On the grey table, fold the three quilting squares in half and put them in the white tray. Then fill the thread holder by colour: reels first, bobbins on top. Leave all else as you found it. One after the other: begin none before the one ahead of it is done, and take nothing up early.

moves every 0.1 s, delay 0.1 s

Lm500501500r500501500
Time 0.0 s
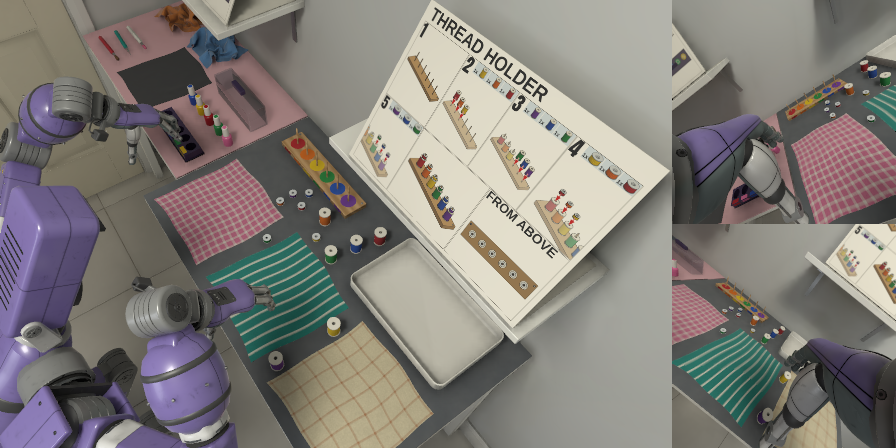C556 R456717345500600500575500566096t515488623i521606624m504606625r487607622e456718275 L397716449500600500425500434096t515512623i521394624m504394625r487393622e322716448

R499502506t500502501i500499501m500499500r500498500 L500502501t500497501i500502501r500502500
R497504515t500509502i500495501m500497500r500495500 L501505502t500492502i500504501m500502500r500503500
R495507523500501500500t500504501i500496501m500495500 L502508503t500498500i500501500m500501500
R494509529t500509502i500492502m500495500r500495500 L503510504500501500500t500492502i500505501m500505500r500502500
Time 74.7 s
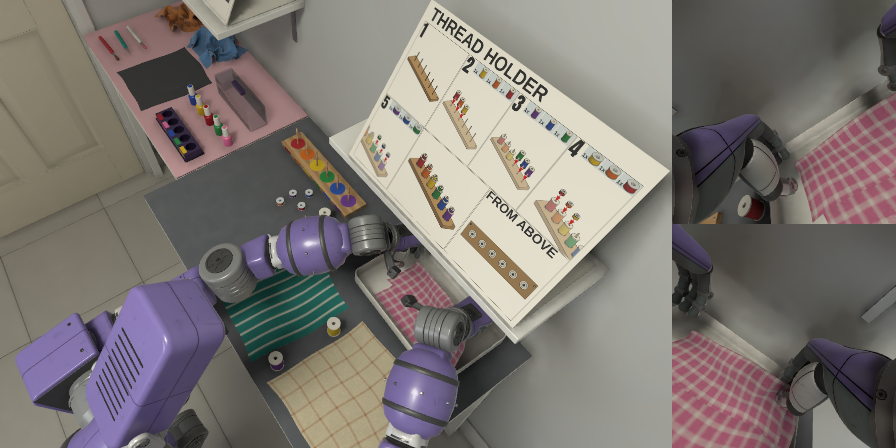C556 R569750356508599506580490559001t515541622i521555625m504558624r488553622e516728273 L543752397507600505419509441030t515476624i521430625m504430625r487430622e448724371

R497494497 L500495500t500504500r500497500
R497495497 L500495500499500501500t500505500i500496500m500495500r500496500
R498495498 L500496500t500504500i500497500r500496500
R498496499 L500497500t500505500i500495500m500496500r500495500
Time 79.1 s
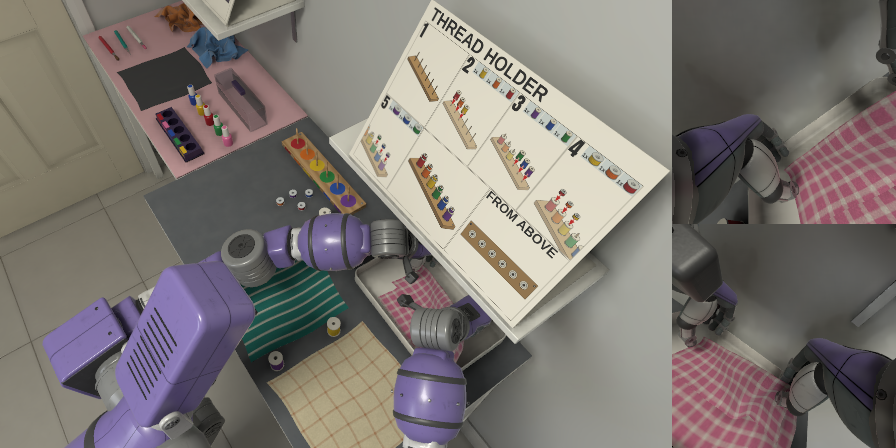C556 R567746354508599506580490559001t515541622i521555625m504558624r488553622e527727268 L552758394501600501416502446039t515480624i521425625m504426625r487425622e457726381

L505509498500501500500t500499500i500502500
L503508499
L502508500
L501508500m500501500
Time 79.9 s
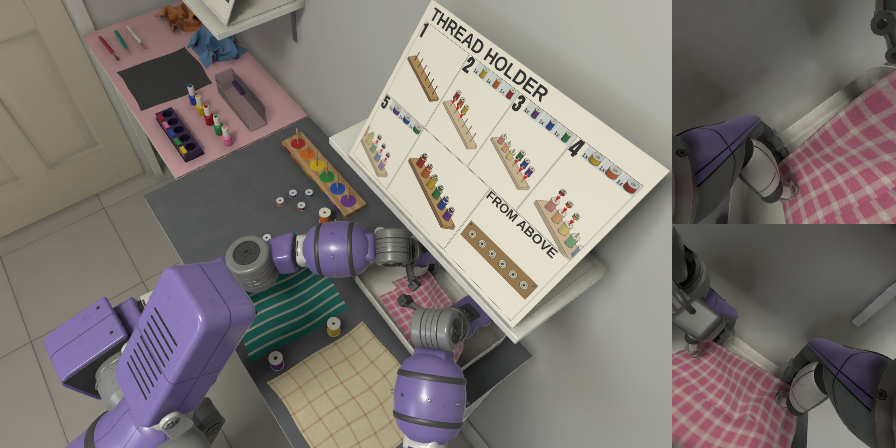C556 R567746354508599506580490559001t515541622i521555625m504558624r488553622e527727268 L554765394501600501415501447037t515479624i521427626m504427625r487426622e458729380

L499505500
L499503501
L500502500
hold
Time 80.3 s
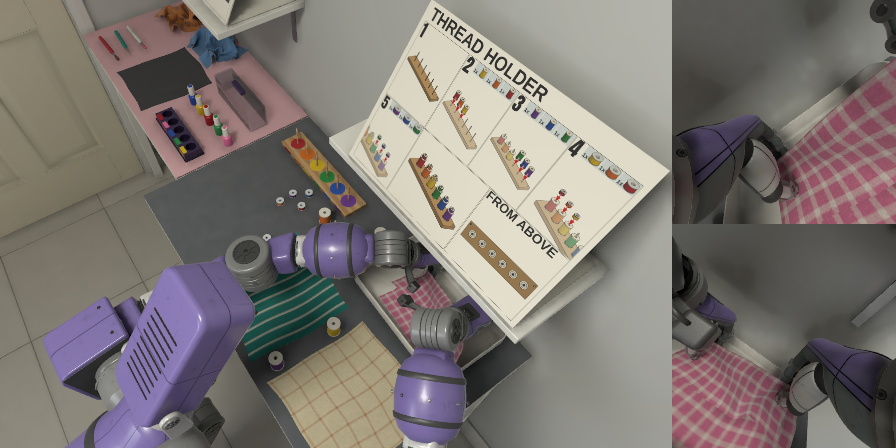C556 R567746354508599506580490559001t515541622i521555625m504558624r488553622e527727268 L554767394501600501415501447037t515479624i521427626m504427625r487426622e458730381

hold
Lt500501500
Lt501500500r500501500
hold
L501502501t500499500i500502500m500501500r500505500
Lt501494499i500504499m500502499r500506500
L502502501t500496500i500504500m500504500r500503500
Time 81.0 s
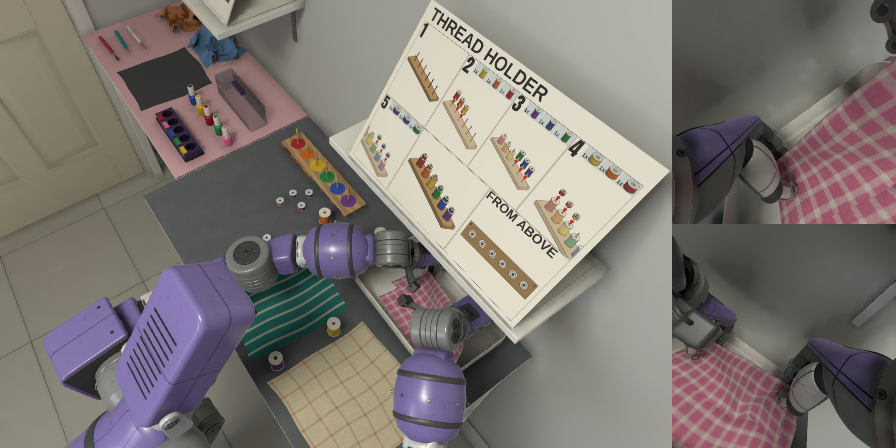C556 R567746354508599506580490559001t515541622i521555625m504558624r488553622e527727268 L554767394501600501415501447036t515479624i521428626m504427625r487428622e458730380

L502502502i500502500m500501500r500503500
L503501502t501494500i500503500m500502500r500503500
L503502502500500500500t501492499i500504499m500502500r500504500
L503502501i500504499m500503500
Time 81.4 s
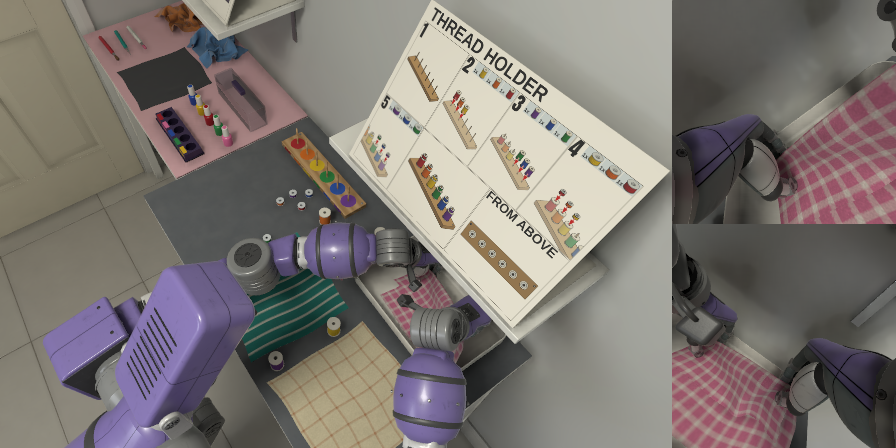C556 R567746354508599506580490559001t515541622i521555625m504558624r488553622e527727268 L555767394501600501415501447027t515473624i521433625m504431625r487434622e459730379

L503501502t500495499i500504500m500503500r500503500
L504501502t500496499m500503499
L504501502i500503500m500502500r500503500
L503501501t500497500i500503499m500502500r500503500
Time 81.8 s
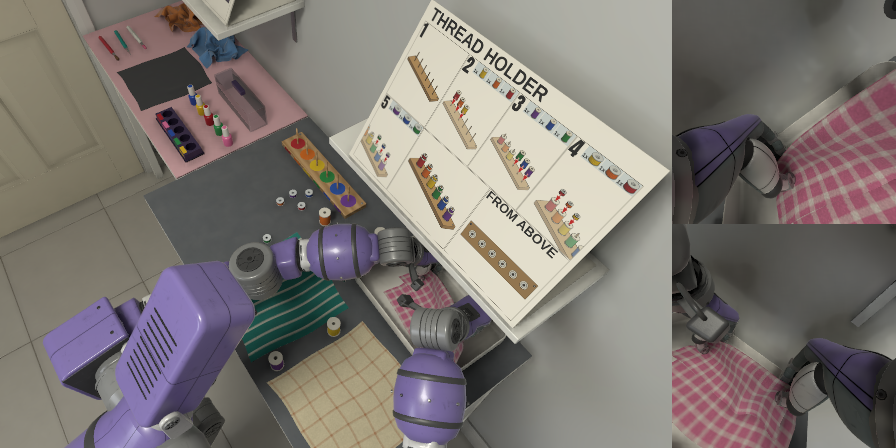C556 R567746354508599506580490559001t515541622i521555625m504558624r488553622e527727268 L556767395501600501415501447016t516467623i521437625m504435624r487437622e461730376

L502501502t500497500
L502501502i500502500r500502500
L503501501t500497499i500502500m500502500r500502500
L503501501t500497499
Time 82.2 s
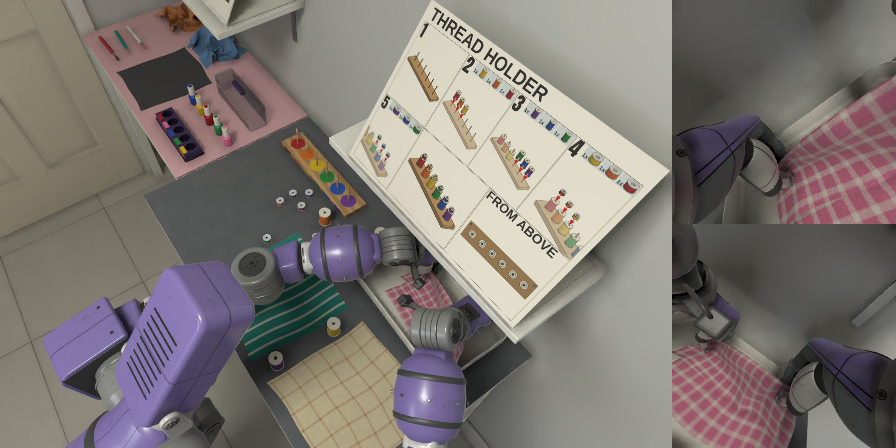C556 R567746354508599506580490559001t515541623i521555625m504558624r488553622e527727268 L557767396501600501415501447012t516466623i521440624m504437624r487440622e462730373

Li500502500r500502500
L501501501t500498500m500501500
Lt500498500
Lt500497500i500502500m500501500r500501500
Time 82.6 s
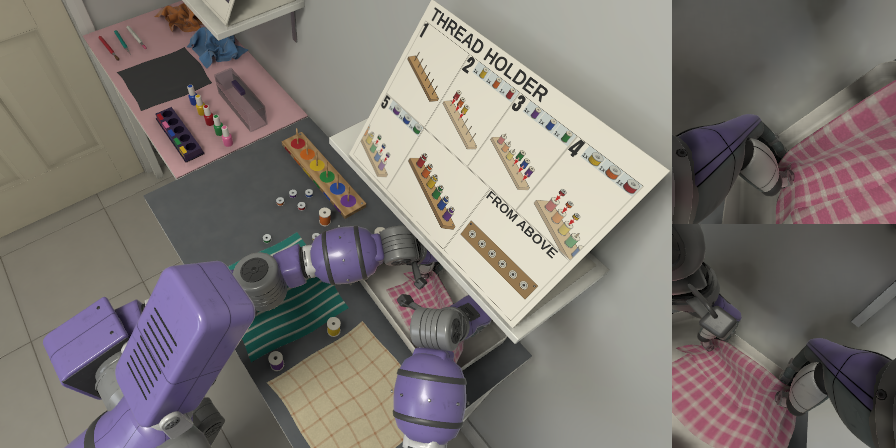C556 R567746354508599506580490559001t515541623i521555625m504558624r488553622e527727268 L558767396501600501415501447009t516464622i521441625m504439624r487442622e463730369

hold
Li500502499m500502500r500502500
Lt500497499i500502499
Lm500502500
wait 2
Lr500501500
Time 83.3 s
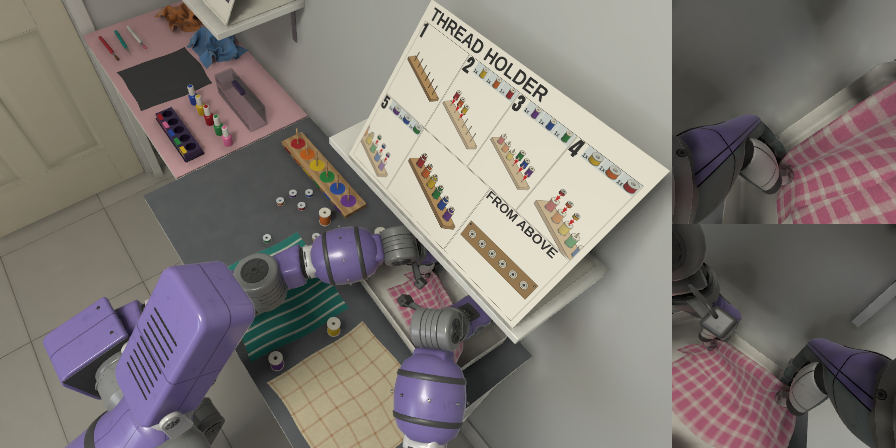C556 R567746354508599506580490559001t515541623i521555625m504558624r488553622e527727268 L558767396501600501415501447004t516461622i521443624m504441624r487444622e463730369

Li500502500
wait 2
Lt500497500m500501500
L501500500
L501499500r500501500
L500498500t500496499i499503500m500501500r500502500
